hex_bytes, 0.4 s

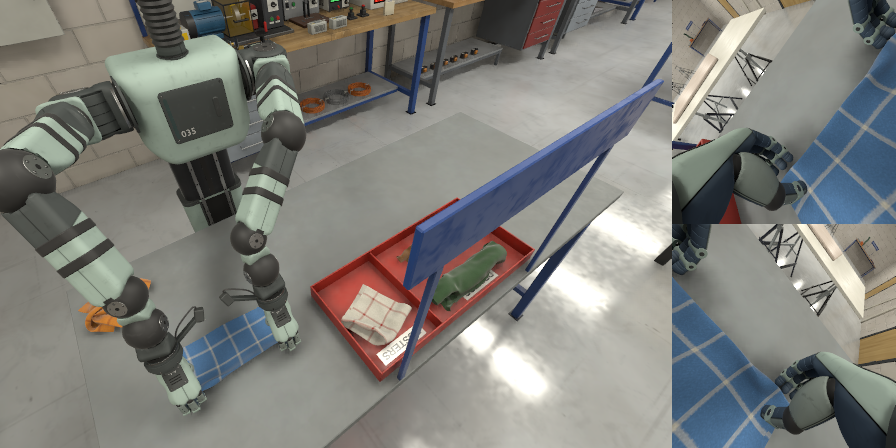R -302 745 249, -15 97 21, 54 26 -80, 27, tips 13 20 105, 18 59 105, 3 59 105, -11 59 102. L -140 747 363, -15 97 21, -54 -26 80, 26, tips 13 -20 104, 18 -59 106, 4 -59 105, -10 -59 102. Base. Camera 770, -1 72 69, 100 1 0

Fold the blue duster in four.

7F87D87347B57FA800AB480080080080080080080080080080080080080081C72B84C805803AB8800800800800800800800800800800800800800800800
